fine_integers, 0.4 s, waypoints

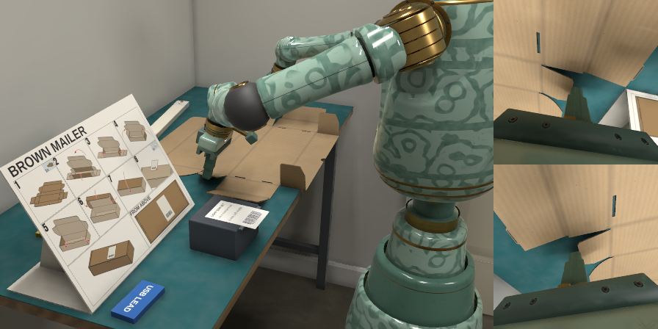R 595 -358 37, 25 1 -97, -11 99 -2, 0. L 535 161 38, 24 4 -97, -11 99 2, 0. Base. Camera -146 1273 688, 41 -80 -43, -89 -46 1
59468,-35780,3669,-1664,28857,-23,0,53451,16085,3811,-1626,28964,465,0,0,0,0

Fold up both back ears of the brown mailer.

58525,-31766,6669,-1741,28863,201,32,54394,12071,6811,-1744,28957,265,32,-41,-6,-2
